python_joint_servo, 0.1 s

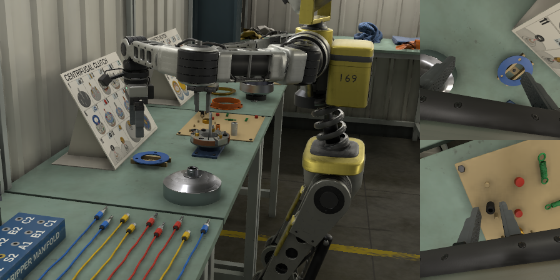R joints 68 62 -76 89 -101 84 -64, 463 -366 30, 0 -1 -100, -100 0 0, 31. L joints 96 53 -95 97 -86 89 -106, 467 261 136, 0 0 -100, 50 -86 0, 110. Torso joints 430. Base. Camera -89 1574 560, 25 -92 -31, -96 -27 3
right.servo_j([1.180, 1.075, -1.329, 1.549, -1.756, 1.466, -1.113])
right.gripper.move(0.031)
left.servo_j([1.676, 0.917, -1.664, 1.688, -1.508, 1.556, -1.847])
left.gripper.move(0.110)
torso.move(0.430)
base.move(0.000, 0.000, 0.000)

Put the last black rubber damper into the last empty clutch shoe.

right.servo_j([1.178, 1.077, -1.328, 1.551, -1.754, 1.462, -1.114])
